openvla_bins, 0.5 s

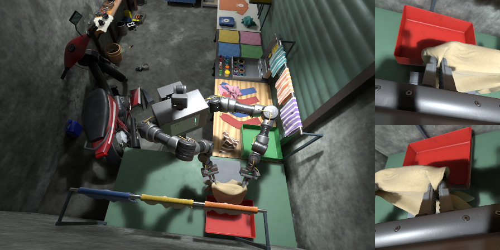R 180 395 1209, 33 92 20, -94 31 12, 8. L 385 413 1204, -26 95 19, -97 -26 0, 7. Base. Camera 2278, 2 -48 -88

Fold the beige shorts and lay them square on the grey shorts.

129 121 151 137 131 123 10 130 121 152 129 128 128 18 128 128 128
